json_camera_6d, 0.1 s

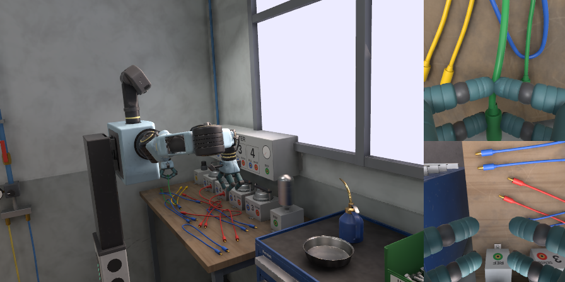R 76 205 1319, 6 98 17, -44 -12 89, 23, tips 19 -20 109, 19 20 109, -19 20 109, -19 -20 109. L -283 256 2120, 8 99 15, -97 11 -21, 0, tips 19 6 107, 19 -7 107, -19 -12 106, -19 11 106. Base. Camera 674, -7 -98 -17
{"right": {"position": [0.076, 0.205, 1.319], "rotation": [-0.896, 0.132, -0.424, -0.439, -0.123, 0.890], "gripper": 0.023, "thumb": [0.019, -0.020, 0.109], "index": [0.019, 0.020, 0.109], "middle": [-0.019, 0.020, 0.109], "ring": [-0.019, -0.020, 0.109]}, "left": {"position": [-0.283, 0.256, 2.120], "rotation": [0.221, 0.131, -0.966, -0.972, 0.111, -0.208], "gripper": 0.000, "thumb": [0.019, 0.006, 0.107], "index": [0.019, -0.007, 0.107], "middle": [-0.019, -0.012, 0.106], "ring": [-0.019, 0.011, 0.106]}, "base": [0.000, 0.000, 0.000]}

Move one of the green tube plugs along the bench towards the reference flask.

{"right": {"position": [0.076, 0.205, 1.319], "rotation": [-0.896, 0.132, -0.424, -0.439, -0.124, 0.890], "gripper": 0.024, "thumb": [0.019, -0.020, 0.110], "index": [0.019, 0.020, 0.109], "middle": [-0.019, 0.020, 0.109], "ring": [-0.019, -0.020, 0.109]}, "left": {"position": [-0.278, 0.176, 2.083], "rotation": [0.036, 0.117, -0.992, -0.992, 0.128, -0.021], "gripper": 0.000, "thumb": [0.019, -0.010, 0.091], "index": [0.019, 0.015, 0.082], "middle": [-0.019, 0.010, 0.083], "ring": [-0.019, -0.010, 0.083]}, "base": [0.000, 0.000, 0.000]}
